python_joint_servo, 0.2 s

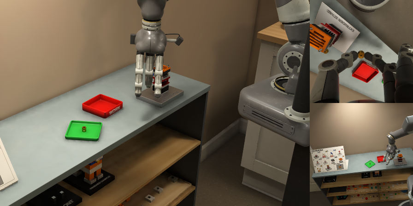R joints -14 17 32 113 -28 63 -101, 406 319 108, -1 0 -100, -72 69 1, 15, tips 0 -21 175, 30 104 173, 0 17 178, -30 95 176. Torso joints 663. Camera -645 1317 757, 64 -63 -45, -68 -73 6
arm.servo_j([-0.248, 0.295, 0.564, 1.970, -0.481, 1.094, -1.766])
arm.gripper.move(0.015)
arm.move_thumb(0.000, -0.021, 0.175)
arm.move_index(0.030, 0.104, 0.173)
arm.move_middle(0.000, 0.017, 0.178)
arm.move_ring(-0.030, 0.095, 0.176)
torso.move(0.663)

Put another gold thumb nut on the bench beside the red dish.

arm.servo_j([-0.293, 0.344, 0.560, 1.963, -0.503, 1.045, -1.689])
arm.gripper.move(0.000)
arm.move_thumb(0.000, -0.014, 0.173)
arm.move_index(0.030, 0.108, 0.170)
arm.move_middle(0.000, 0.007, 0.174)
